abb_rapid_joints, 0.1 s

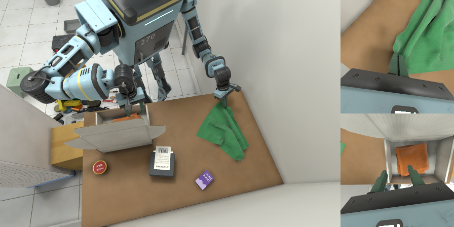R joints 89 77 -66 137 79 -95 78, 362 -343 208, 21 -8 -98, -35 -94 0, 56. L joints 49 6 -28 88 7 -87 26, 595 127 43, 50 -1 -87, -4 -100 -1, 2. Torso joints 474. Base. Camera 699 -468 901, -29 32 -90, 67 74 4
T_ROB_R: MoveAbsJ [88.6,77.4,-65.8,137.0,78.9,-94.6,77.7], vmax, fine, tool0;
T_ROB_R: g_MoveTo 55.9;
T_ROB_L: MoveAbsJ [49.2,5.6,-28.2,88.4,6.6,-87.3,25.5], vmax, fine, tool0;
T_ROB_L: g_MoveTo 2.1;
Set_torso [473.7];
Set_base [0.0,0.0,0.0];

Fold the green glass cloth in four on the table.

T_ROB_R: MoveAbsJ [90.5,67.1,-65.1,138.6,75.6,-98.7,80.1], vmax, fine, tool0;
T_ROB_R: g_MoveTo 53.4;
T_ROB_L: MoveAbsJ [48.1,6.3,-28.0,90.4,6.7,-88.1,25.6], vmax, fine, tool0;
T_ROB_L: g_MoveTo 4.4;
Set_base [0.0,0.1,0.0];
